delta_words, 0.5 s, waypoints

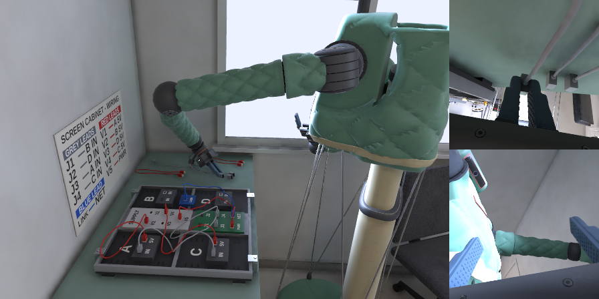R 399 486 1450, -40 -86 -31, -78 14 60, 110. L -21 761 1392, 62 69 -37, 51 -1 86, 11. Base. Camera 1664, 0 41 91, 100 -1 0

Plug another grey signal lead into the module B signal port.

R right 0 L left 26 up 101 away 24 tipaway 2 tipleft 3 close 11 B500500500
